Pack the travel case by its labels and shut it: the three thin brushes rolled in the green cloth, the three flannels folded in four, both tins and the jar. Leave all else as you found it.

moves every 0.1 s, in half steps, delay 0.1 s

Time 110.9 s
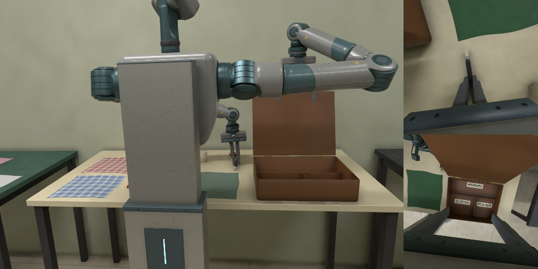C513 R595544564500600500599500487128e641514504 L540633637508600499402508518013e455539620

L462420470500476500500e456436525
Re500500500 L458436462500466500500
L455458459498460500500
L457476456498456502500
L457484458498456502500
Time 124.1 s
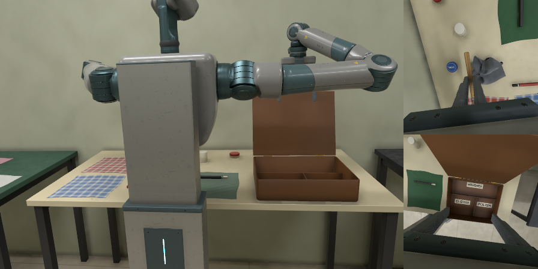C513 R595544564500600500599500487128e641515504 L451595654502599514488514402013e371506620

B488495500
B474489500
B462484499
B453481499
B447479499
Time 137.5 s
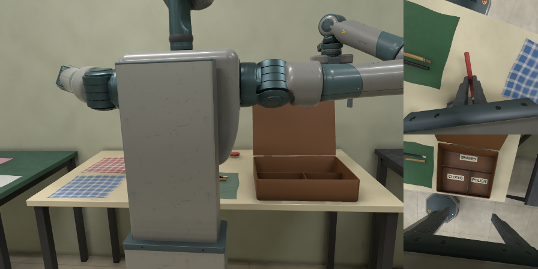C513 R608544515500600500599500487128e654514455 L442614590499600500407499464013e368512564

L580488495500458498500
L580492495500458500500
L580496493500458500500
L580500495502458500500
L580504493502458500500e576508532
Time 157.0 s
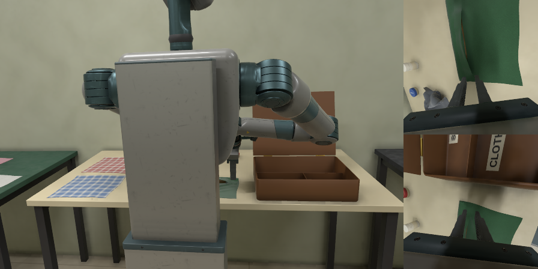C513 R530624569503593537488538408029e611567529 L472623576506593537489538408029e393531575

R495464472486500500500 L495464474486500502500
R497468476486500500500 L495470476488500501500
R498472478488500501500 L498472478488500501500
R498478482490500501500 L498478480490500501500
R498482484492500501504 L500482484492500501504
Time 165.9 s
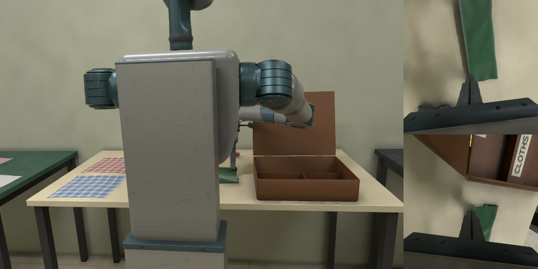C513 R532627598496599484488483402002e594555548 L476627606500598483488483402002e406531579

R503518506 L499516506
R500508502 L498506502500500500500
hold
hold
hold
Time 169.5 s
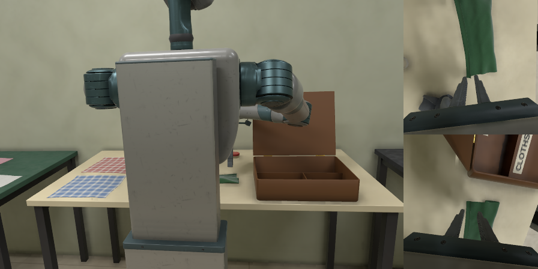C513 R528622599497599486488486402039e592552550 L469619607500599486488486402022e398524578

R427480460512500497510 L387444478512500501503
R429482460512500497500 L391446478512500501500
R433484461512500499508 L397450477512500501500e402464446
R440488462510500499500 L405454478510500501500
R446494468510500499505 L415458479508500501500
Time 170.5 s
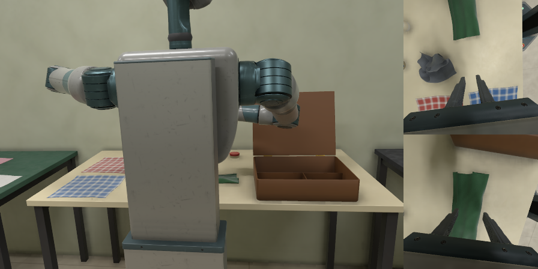C513 R504620585500600500488500401074e582555552 L429601600501600500488501401033e359511557

R497508494500500500505
hold
R502500498500500500497
hold
hold
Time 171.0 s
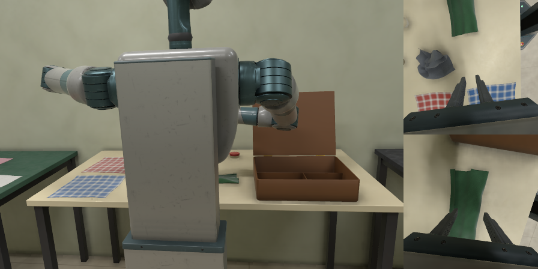C513 R503623584500600500488500401076e581557552 L426600599500600500488500401030e356511555

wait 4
R504498498
L504498498
hold
hold
hold
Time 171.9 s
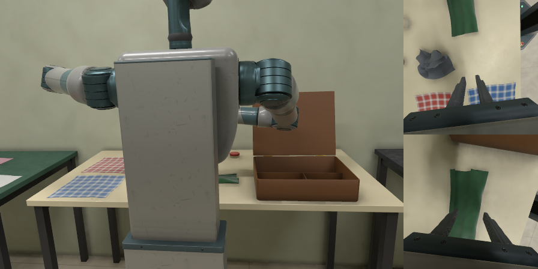C513 R503623584500600500488500401076e581557552 L426600599500600500488500401030e356511555

hold
R502512498502500500503
R502524496504500500500
R501536494506500499495
R501538494506500499494
R500536496506500501500
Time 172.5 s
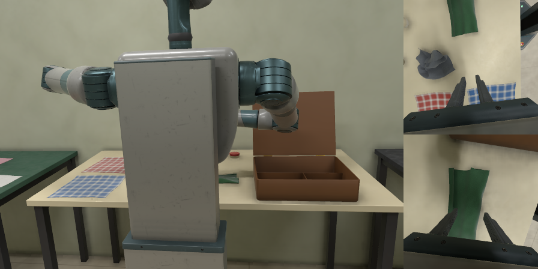C513 R503627584501600502488502401073e581559551 L426600599500600500488500401030e356511555

R499532494
R502526496504500500500
R502520496504500500500
hold
hold
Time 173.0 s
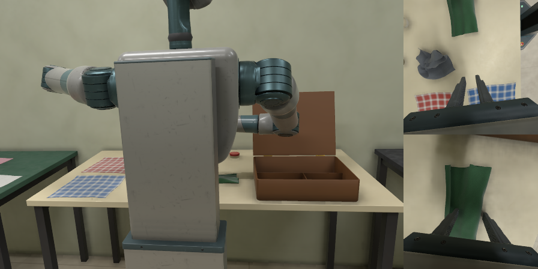C513 R502633584501600505488505401073e581562549 L426600599500600500488500401030e356511555

hold
hold
R502498498500500500497
hold
R502498498500500500497
hold
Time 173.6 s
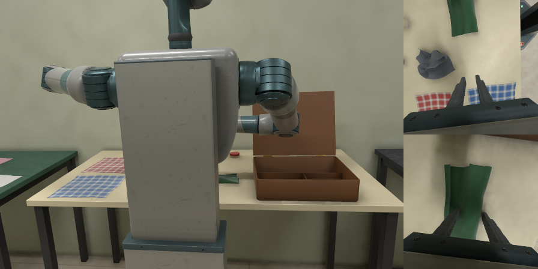C513 R502634583501600505488505401070e581563549 L426600599500600500488500401030e356511555

R502498498500500500497
hold
R502498498500500500497
hold
R502498498500500500497
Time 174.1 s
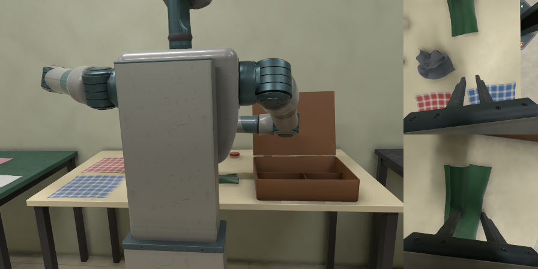C513 R503634583501600505488505401061e581563549 L426600599500600500488500401030e356511555

hold
R500498498500500500497
hold
R502498498500500502497
R502498498
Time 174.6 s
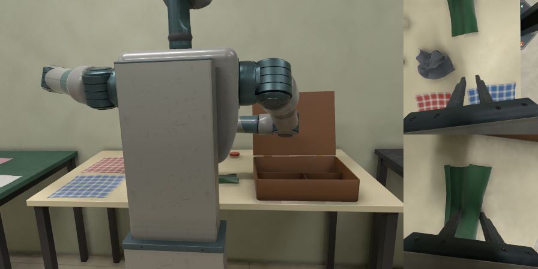C513 R502634583501600505488505401055e581563549 L426600599500600500488500401030e356511555

R502498498500500500497
hold
R502500498500500500497
hold
R502498498500500500497
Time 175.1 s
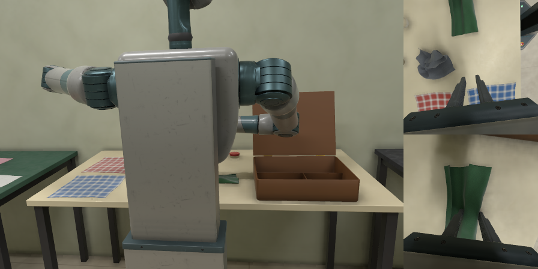C513 R502634583501600505488505401046e581563549 L426600599500600500488500401030e356511555

hold
R502498498502500500497
hold
R502498498500500500497
hold
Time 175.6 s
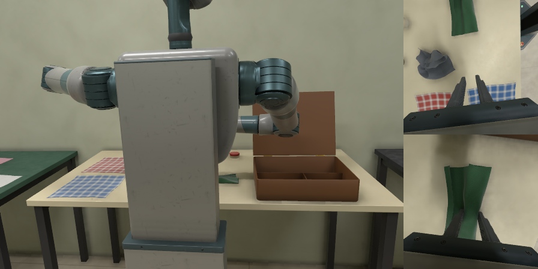C513 R502634583501600505488506401043e581563549 L426600599500600500488500401030e356511555

hold
hold
hold
hold
R502482498
R500466498
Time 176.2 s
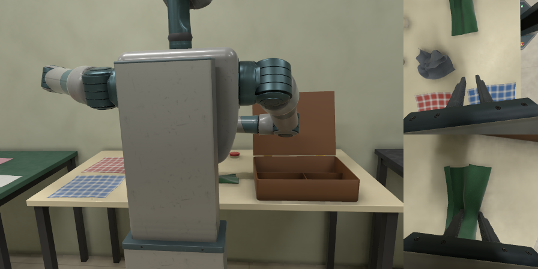C513 R503634583501600505488505401043e581563549 L426600599500600500488500401030e356511555

R500448498
R502438498502500500497
R504430498
R506428495
R508426495
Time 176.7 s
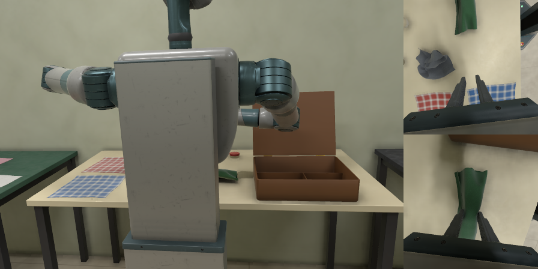C513 R503622583501600506488506401041e582558551 L426600599500600500488500401030e356511555

R511426491
R513430491
R513434489502500500500e513476507
R513440489 Le502498502
R513446489
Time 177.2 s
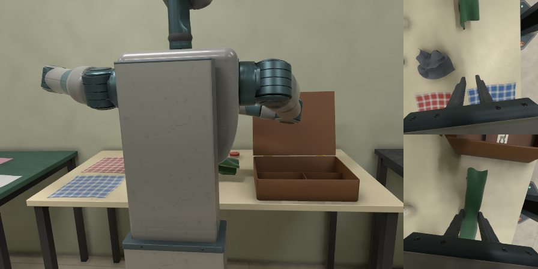C513 R505608582501600507488507401041e585551553 L426600599500600500488500401030e356511555

R513452491e513470505
R511460493e513462507
R509466493e511460507
R507474493e509462507
R506482495e508476503
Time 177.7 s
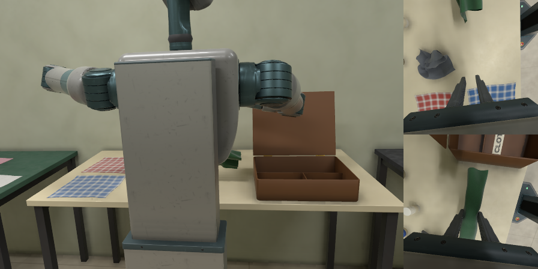C513 R507599581501600507488507401041e587544555 L426600599500600500488500401030e357510555

Re504488502
hold
hold
hold
hold
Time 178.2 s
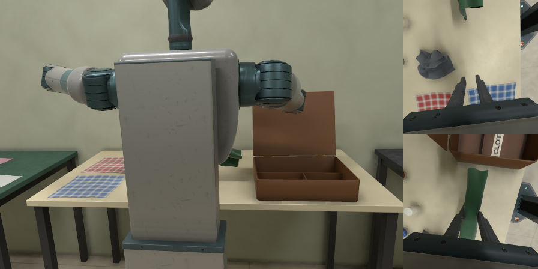C513 R507598580501600507488507401041e588541555 L426600599500600500488500401030e357510555

hold
hold
R504498496
R523494491502500500500
R546488483
R572484476
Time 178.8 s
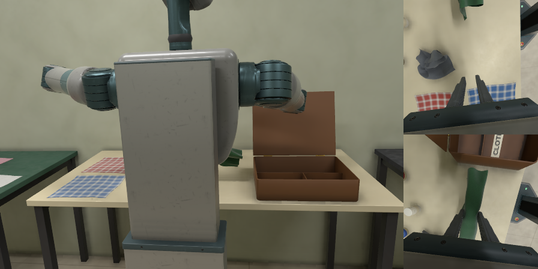C513 R509597580501600507488507401041e589541555 L426600599500600500488500401030e357510555

R587482472502502502500
R599480469
R603480467
R607482466
R607486470500500498500
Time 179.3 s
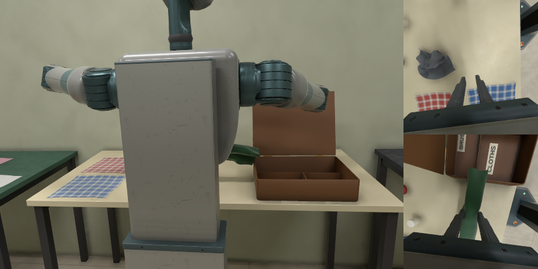C513 R528594574500600509487509401041e606539546 L426600599500600500488500401030e357510555

R610490472502500498500
R610494472
R610498474
R610500476
R610500476
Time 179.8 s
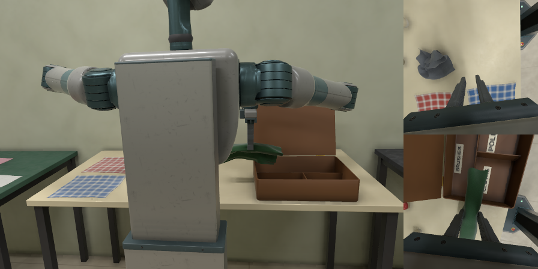C513 R551592569501600510487510401041e625536529 L427600599500600500488500401030e357510555

R610500478
R610500476e564478404
R610502476
R610502476
R608502476502500498500
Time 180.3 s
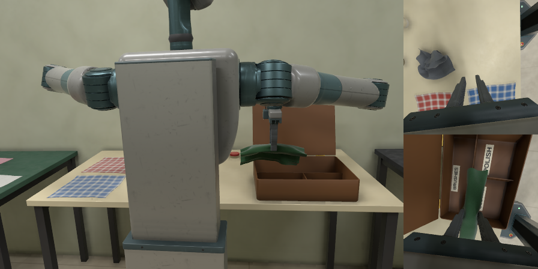C513 R574593564501600509487509401041e640532509 L427600599500600500488500401030e357510555

R604502478
R600502479
R589510482
R575520486
R551532492
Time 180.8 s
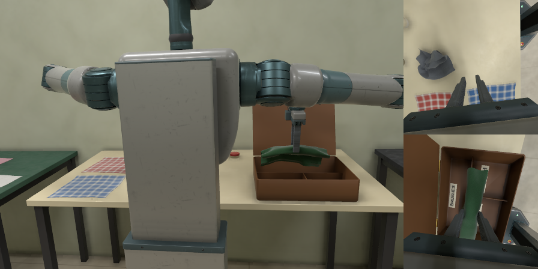C513 R596595560501599510487510401041e649529489 L427600599500600500488500401030e357510555

R530540497
R514542500 L498498498
R504536502
R500522500
hold
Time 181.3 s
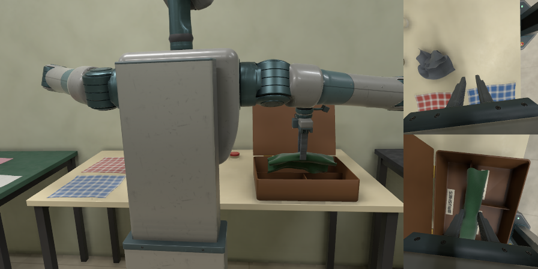C513 R601603560501599510487510401041e650531484 L427600599500600500488500401030e357510555

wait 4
R498498498
R496498498502500502500
hold
hold
hold
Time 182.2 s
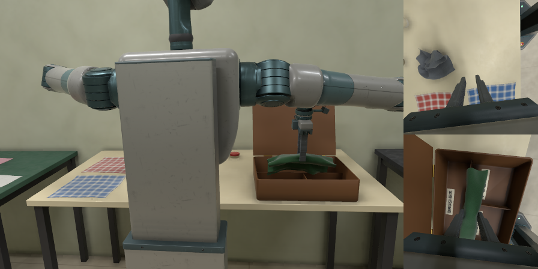C513 R601604560501599511487511401041e650531484 L427600599500600500488500401030e357510555

hold
R497504490
R496510482
R497518474498500498500
R497524472
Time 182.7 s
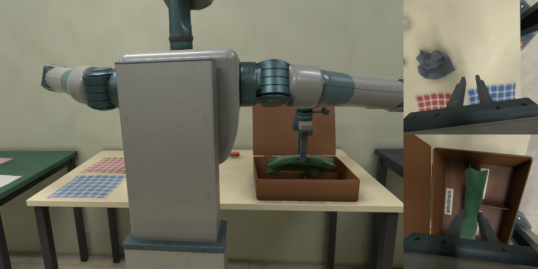C513 R601605559501599511487511401041e650531483 L427600599500600500488500401030e357510555

R498530480
R499536492
R501538506
R502538516
R500534522e493512525
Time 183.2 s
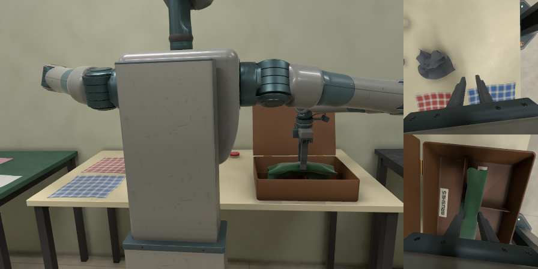C513 R601613557501599510487510401041e650533482 L427600599500600500488500401030e357510555

R501532528
R504524534
R504516538
R505510542
R505506544
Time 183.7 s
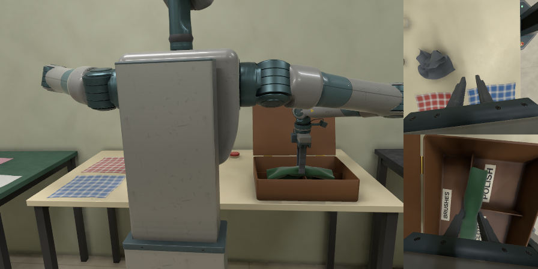C513 R602619565501600510487510401041e648536489 L427600599500600500488500401030e357510555

R505504544
R505502544
R505506542
R505510542
R504520540
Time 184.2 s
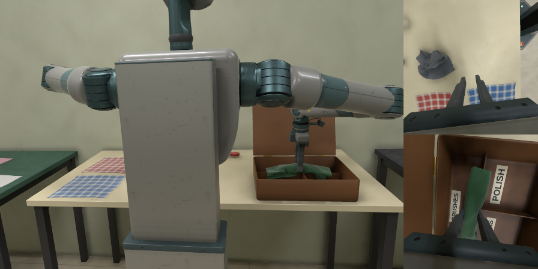C513 R603620573501600510487510401041e646538494 L427600599500600500488500401030e357510555

R504526536
R503528530
R503528526
R502526522
R502526518
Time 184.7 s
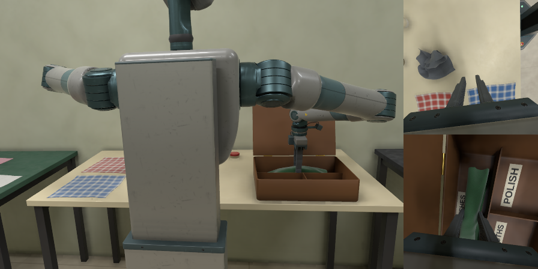C513 R604626580501600510487510401041e643541500 L427600599500600500488500401030e357510555

R502524514
R501520508
R501516506
R498512504
R498508502
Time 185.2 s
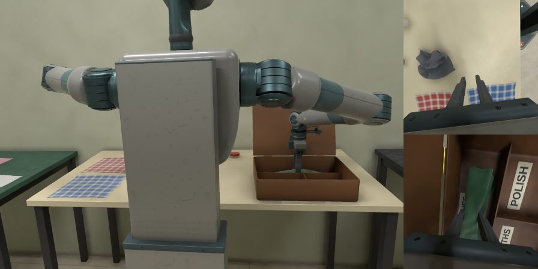C513 R604631583501600510487510401041e641544502 L427600599500600500488500401030e356510555

hold
hold
hold
hold
hold
